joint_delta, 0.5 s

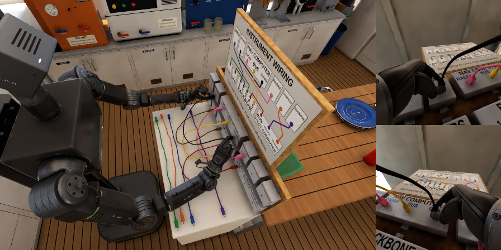R joints 22 8 -20 69 -11 48 37, 614 -52 978, 75 66 3, 1 -6 100, 4, tips 14 28 104, 15 50 106, 6 38 52, -8 36 46, -18 35 43. L joints 24 22 -13 60 -10 61 49, 619 214 975, 75 -66 3, 1 -4 -100, 3, tips 14 -30 104, 15 -52 106, 5 -38 52, -8 -36 47, -18 -35 42. Torso joints 734. Base. Camera 353 -406 1661, 13 56 -82, 97 -24 -1

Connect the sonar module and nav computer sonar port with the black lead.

R526495497447500527502496t503531484i505469482m500500500r500500500l501499501 L526491494453497520498497t503468484i505533481m500500500r500501500l501501501 B500500500
